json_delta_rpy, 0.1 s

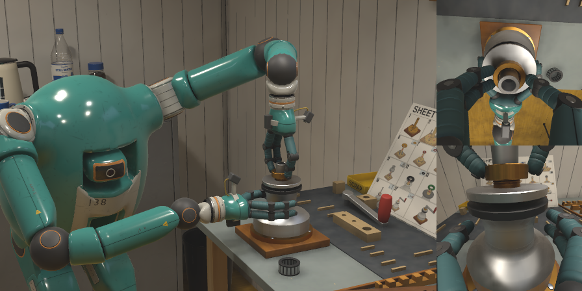R 539 209 102, 37 93 -1, 93 -37 1, 105, tips 0 -61 146, 12 61 147, -12 61 147. L 542 215 180, 0 1 -100, 94 -34 -1, 43, tips 0 32 145, 12 -29 147, -12 -28 147. Base. Camera 1582 -924 659, -72 65 -26, 67 74 -2

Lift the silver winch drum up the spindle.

{"left": {"grip": 0.18, "thumb": {"thumb_x": 0.0, "thumb_y": -10.3, "thumb_z": -2.9}, "index": {"index_x": 0.0, "index_y": 11.4, "index_z": -2.1}, "middle": {"middle_x": 0.0, "middle_y": 11.2, "middle_z": -2.4}}}
